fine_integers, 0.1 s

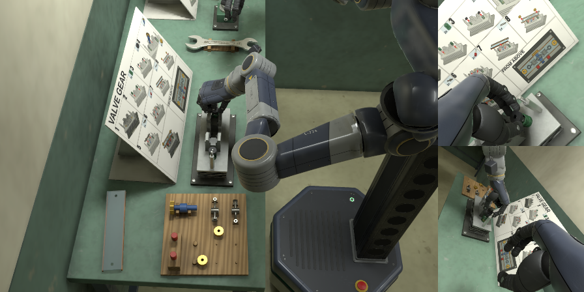R 431 -331 223, 12 27 -96, 37 88 29, 32, tips 15 24 124, 24 70 125, 6 70 125, -10 40 66, -21 39 59. L 477 -61 113, 1 0 -100, -98 21 -1, 15, tips 15 -30 125, 23 -60 126, 6 -60 126, -10 -42 59, -22 -41 53. Base. Camera 417 814 1217, 3 -56 -83, -100 -5 0
43129,-33142,22304,5985,29879,4491,3163,1500,2364,12449,2373,7028,12548,611,7028,12527,-969,4009,6647,-2130,3887,5914,47728,-6076,11349,-19700,24389,-122,1451,1526,-3048,12528,2343,-5972,12553,621,-6025,12616,-969,-4177,5928,-2194,-4098,5324,0,0,0

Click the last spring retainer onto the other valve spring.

43129,-33157,22299,5985,29879,4478,3160,1514,2344,12451,2380,7026,12510,607,6993,12542,-978,4039,6616,-2096,3887,5947,47711,-6089,10789,-19703,24383,-119,0,1603,-3891,12332,2279,-5491,12404,605,-5544,12443,-979,-4160,5867,-2117,-4098,5281,5,-1,0
